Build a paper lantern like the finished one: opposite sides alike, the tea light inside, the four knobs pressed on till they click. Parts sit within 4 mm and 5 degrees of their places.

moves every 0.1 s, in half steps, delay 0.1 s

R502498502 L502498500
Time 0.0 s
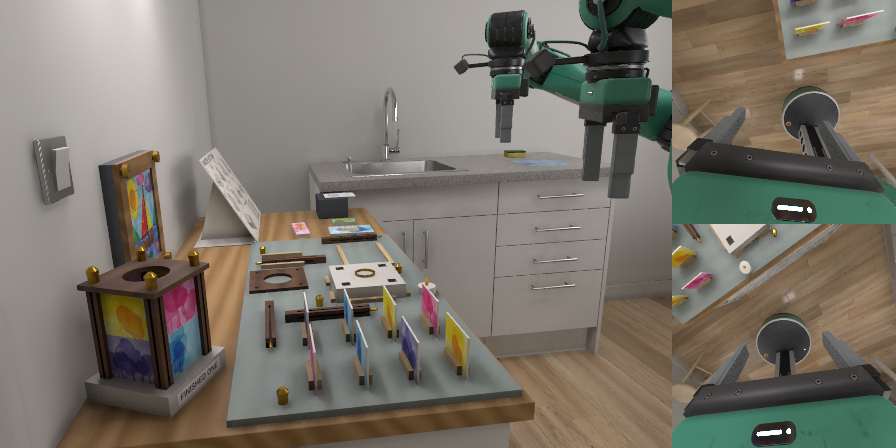C514 R585524515500600500522500598110e631482595 L579529403500600500523500597110e637468330

B503499503
B511496509
B522492518
L498500506 B533489526
B542486534
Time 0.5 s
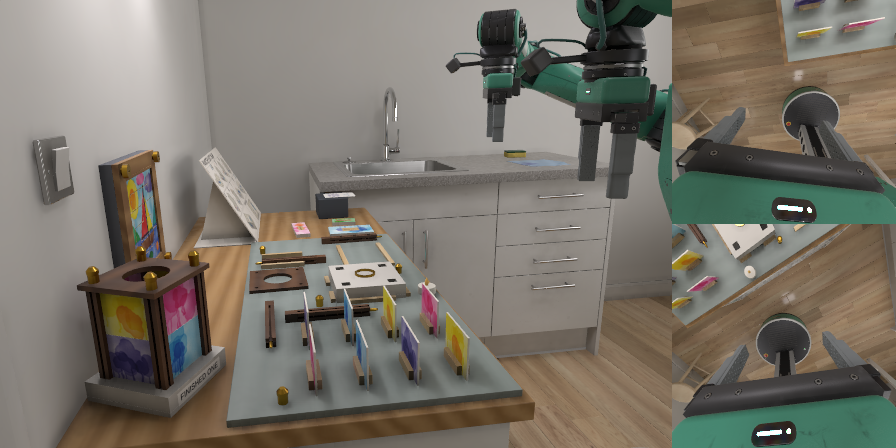C514 R578523514499600500518500598110e623483595 L576529402500600501519499598110e636468331

R500500502 B549484540
B554483544
B557482546
B558482546
B556482545
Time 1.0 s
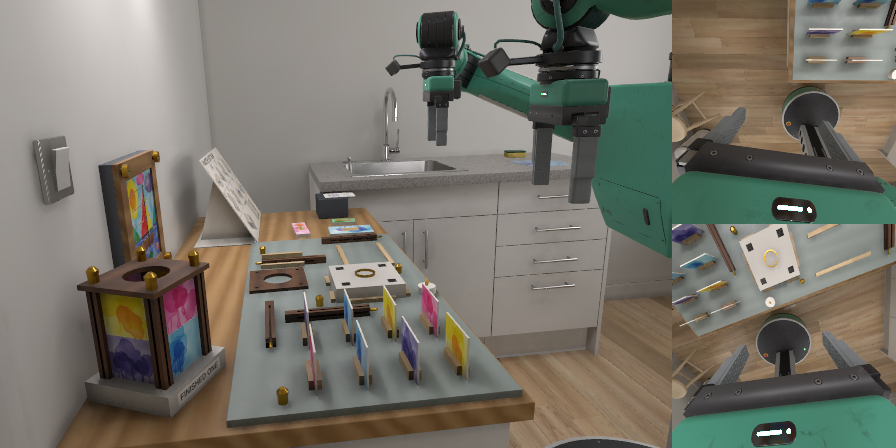C514 R545523508500600500502500600110e579483596 L561530398500600500503500600110e632468336

B551483542
B545485537
B537488530
B527491522
B516495513
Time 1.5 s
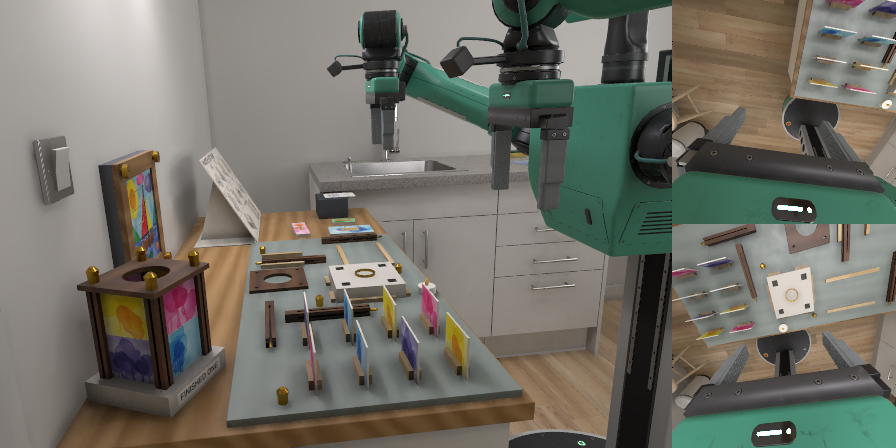C514 R517524499500600500488500599110e537482590 L549530392500600500489500599110e628468341

hold
hold
hold
hold
hold
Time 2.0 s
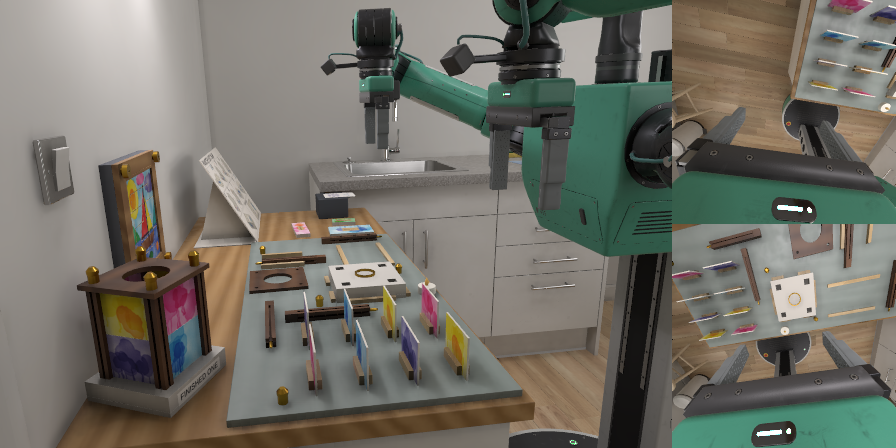C514 R516523498500600500487500599110e531482588 L549529391499600500488499599110e628468341

R508522501
R523546502500500500460
R536574503500500500460 L505496502
R543594502500500500460e489536510
R545604503500500500475e488538508
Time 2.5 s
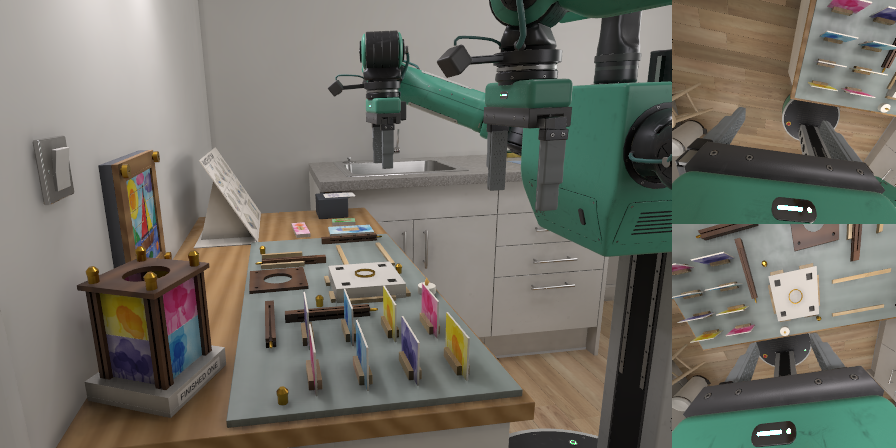C514 R520536497500600500487500599065e530487589 L548529391500600500488500599110e627468342

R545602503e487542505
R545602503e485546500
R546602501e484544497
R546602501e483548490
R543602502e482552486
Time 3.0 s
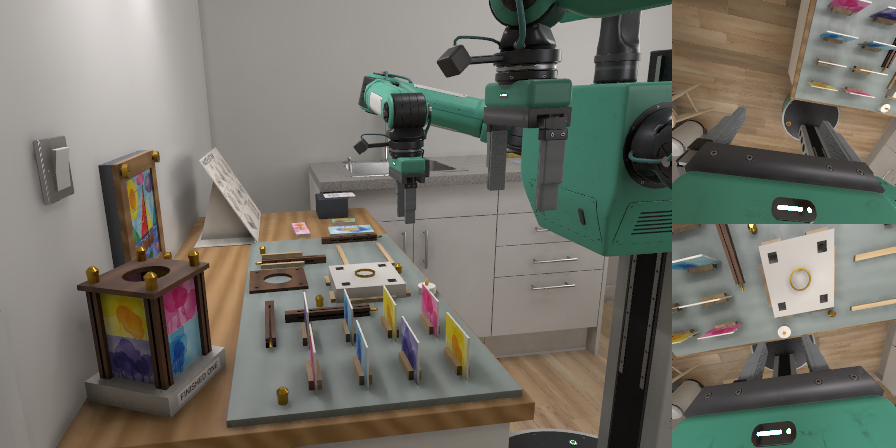C514 R532564497500600500487500599051e526497590 L548529391500600500488500599110e627468342

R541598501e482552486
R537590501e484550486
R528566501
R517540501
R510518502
